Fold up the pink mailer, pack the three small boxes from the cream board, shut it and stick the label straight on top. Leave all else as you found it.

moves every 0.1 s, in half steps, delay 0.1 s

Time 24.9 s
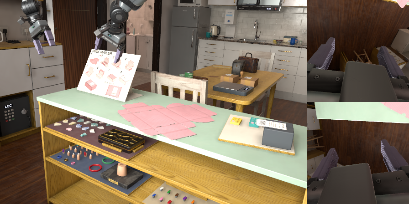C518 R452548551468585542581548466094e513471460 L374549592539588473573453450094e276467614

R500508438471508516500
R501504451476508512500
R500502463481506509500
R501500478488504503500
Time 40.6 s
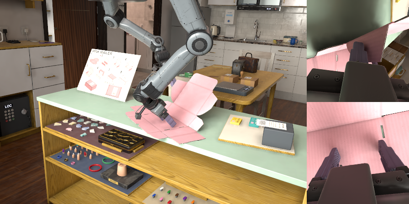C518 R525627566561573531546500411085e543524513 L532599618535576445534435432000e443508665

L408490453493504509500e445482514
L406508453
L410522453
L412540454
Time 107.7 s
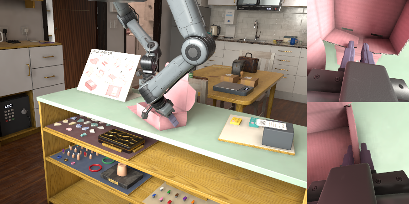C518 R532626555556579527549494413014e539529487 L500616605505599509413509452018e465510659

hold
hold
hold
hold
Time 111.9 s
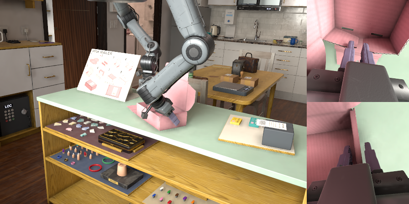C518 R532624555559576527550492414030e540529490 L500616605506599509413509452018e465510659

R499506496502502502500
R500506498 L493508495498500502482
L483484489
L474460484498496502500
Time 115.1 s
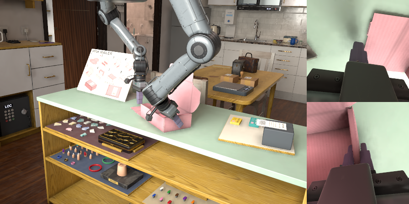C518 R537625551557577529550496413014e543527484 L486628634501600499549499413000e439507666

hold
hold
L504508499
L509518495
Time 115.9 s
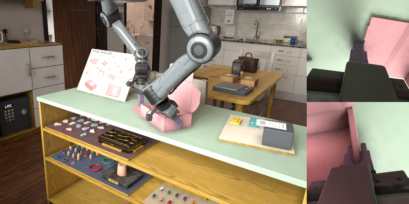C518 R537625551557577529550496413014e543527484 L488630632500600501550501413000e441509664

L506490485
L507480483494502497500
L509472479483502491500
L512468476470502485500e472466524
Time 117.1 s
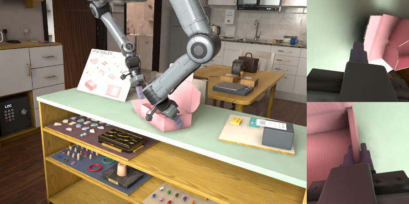C518 R537625551557577529550496413014e543527484 L488622633533590473545460420000e424498670

L498548498
L506516485503498496500
L515492480
L515482470498500502500
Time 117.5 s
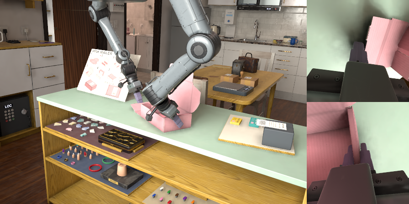C518 R537625551557577529550496413014e543527484 L489628631538589476545460420000e424503667

L515478468491506509500
L518478462484510514500
L517480466481512517500e539498510
L515476472483512516500e539496510
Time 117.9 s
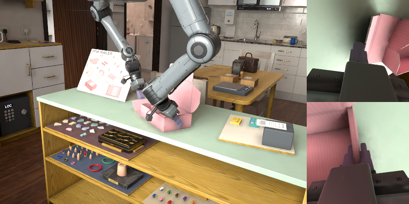C518 R537625551557577529550496413014e543527484 L492623625528590465544456421000e429502668

L519458467
L521442455501502494512
L524440449511502481500
L526446447518500478534
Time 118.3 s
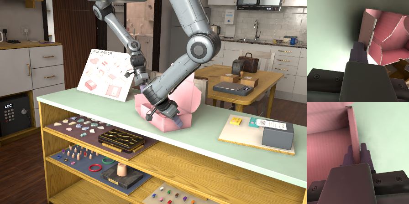C518 R537625551557577529550496413014e543527484 L497612617529589465540456420000e428499670

L526458449525498486500
L524470451531496495540
L524482449534494501533
L522494449534492505528
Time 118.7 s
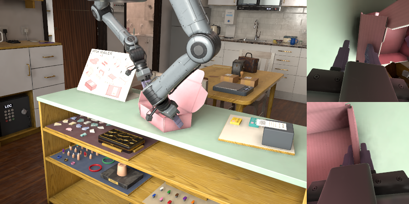C518 R537625551557577529550496413014e543527484 L502604608535593487540473413051e429504667

L515504454534490505500e547556461
L512508459532492505500
L506508477521494505500
hold
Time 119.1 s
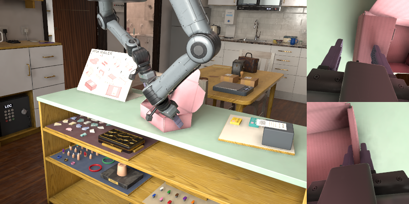C518 R537625551557577529550496413014e543527484 L505605600532594510547493412063e438514659

hold
hold
L502510490509498493500
L504518485520496487500
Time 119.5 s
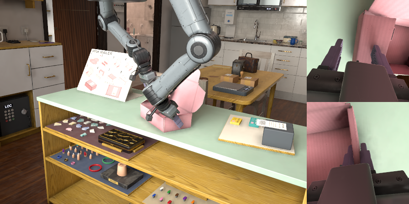C518 R537625551557577529550496413014e543527484 L505606599534593513548495412063e441515659

L509528483523496481500
L514538488520498477493
L519542497518500475500
L520544501517500472481e576530427
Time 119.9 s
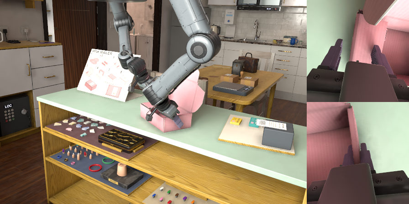C518 R537625551557577529550496413014e543527484 L508613596548584527549500413064e465518650

L516540502512500478500e528534438
L506532503506500491468e485528465
L496526510e470518487
L497524506500500500490e471514493
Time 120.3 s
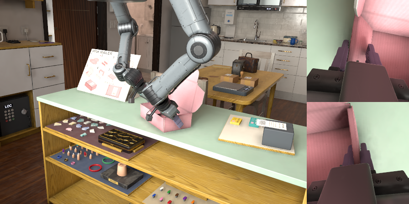C518 R537625551557577529550496413014e543527484 L510620598556577531549500413033e466523642

R505516497 L495520503500500500485e477510494
L495514505e480508497
L495514503504502503500e481510493
L493518509513500508490e483516481
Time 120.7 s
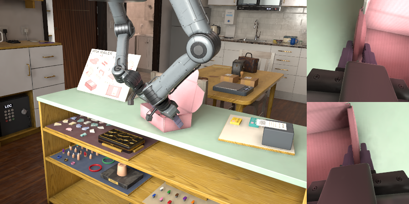C518 R537625551557577529550496413014e543527484 L509622599557576531549500413024e461525642

L492520511515500508490e485516479
L492520511511500508490
hold
hold
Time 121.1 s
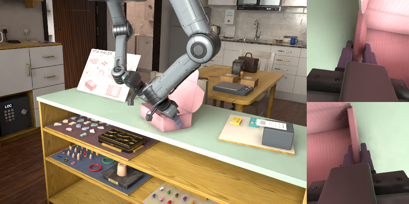C518 R537625551557577529550496413014e543527484 L509622599556576533548503412025e460526640

hold
hold
hold
L493516505505498505510
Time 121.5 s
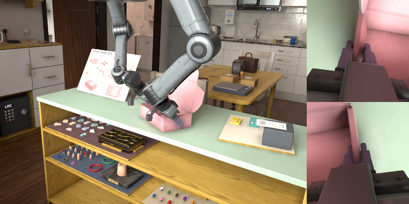C518 R537625551557577529550496413014e543527484 L509622599556576533548503412025e460526640

L496510501502498502508e486506496
L499504496498498502500e480506497
L501500492498498502500e484504498
L503500496498500500500
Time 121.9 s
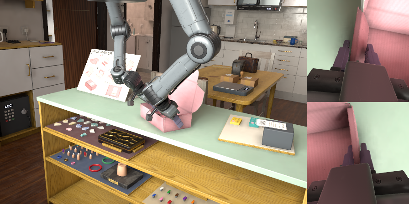C518 R537625551557577529550496413014e543527484 L510622598556577531549500413034e456527641

L500508500
L500514502
L500514502502500500490
L497508504504500503490
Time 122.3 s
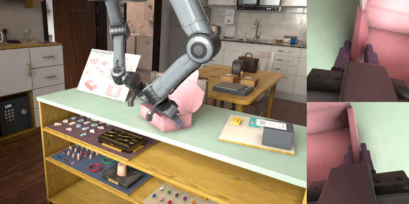C518 R537625551557577529550496413014e543527484 L509624598556576531549500413027e456527640

L497504504505500505490
L494504509509500506490
L492504513511500506490
hold
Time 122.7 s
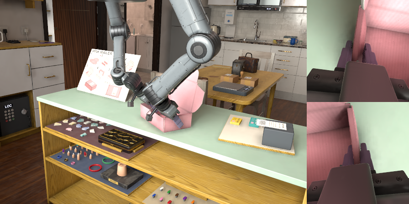C518 R537625551557577529550496413014e543527484 L509623599556576533548502412025e456527640

L492504511509498507490
L494504509507498507490
L494506509507498505490
L495506507507498505490
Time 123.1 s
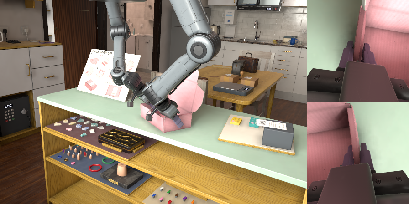C518 R537625551557577529550496413014e543527484 L509623599555576533548503412021e456527640

L495506505505498505490
L495506505505498505490
L497506506507498505491
L497506506507498505491
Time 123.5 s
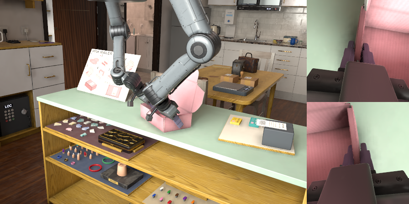C518 R537625551556577529550496413014e543527484 L509623600555576534548503412018e456527640

L497506504507498505491
L497506504
hold
hold
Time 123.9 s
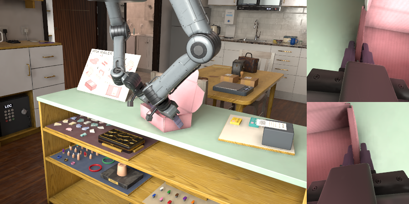C518 R537625551556577529550496413014e543527484 L509623600555576535548505413016e456527640

hold
L498504502504500503500
L498502502502500502500
L500498500
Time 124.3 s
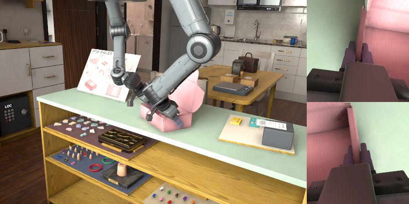C518 R537625551556577529550496413014e543527484 L509623600555576535548505413015e456527640

L500496500500498502500
hold
hold
L500500500502500500490
hold
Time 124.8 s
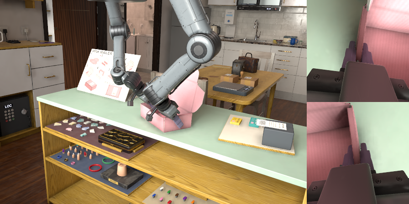C518 R537625550556577529550496413014e543527484 L509623600555576534548504413014e456527640

hold
hold
hold
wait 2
L498506500
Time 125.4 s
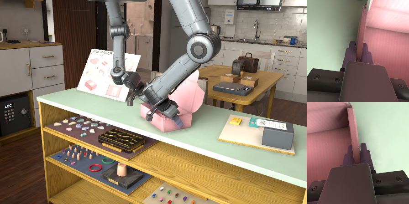C518 R537625550556578529550496413014e543527483 L509623600555576534548504413014e456527640

L498512500504498503500
L498514500505498505500
L498520500507500505500
L498524500
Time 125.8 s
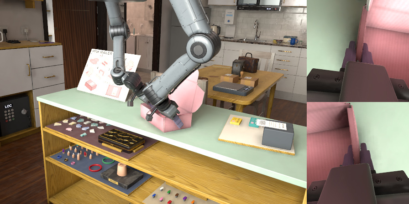C518 R537625550556577528550496413014e543527484 L509624600554577535549505413015e455527639

L498524500
L498524500
L498524500
L498524500
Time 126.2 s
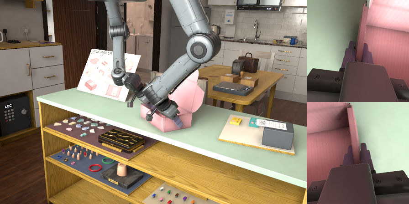C518 R537625550556578528550496413014e543527483 L508625600554577534548505413015e455528639

L500524500
L500524500
hold
hold
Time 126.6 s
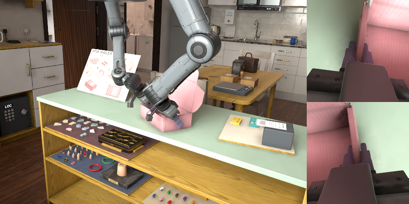C518 R537625550556578528550496413014e543527483 L508626600553577534548505413015e454528639

hold
hold
R505516497 L500518500
R503518496 L500514500
R503520496 L500510500506500499500e513506484
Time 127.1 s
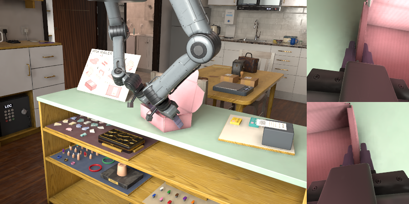C518 R537625550556578528550496413014e543527483 L508626600553578534548505413015e454528639

R503522496495502493500 L500508500e514504486
hold
R502524498
hold
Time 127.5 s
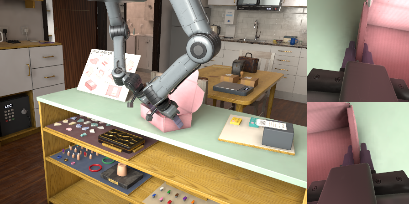C518 R537626550556578528549496413014e543527483 L508626600553578534548504413014e455527640

hold
hold
hold
R502524498
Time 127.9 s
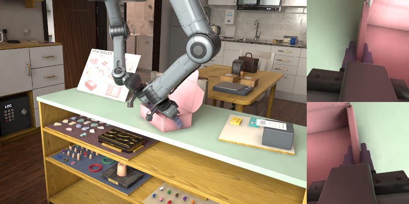C518 R537626550556578528549496413014e543527483 L508626600553578533548504413014e455527640

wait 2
R502520498495502491510
R502516498497502491505
R502512498
R502510498497502493500
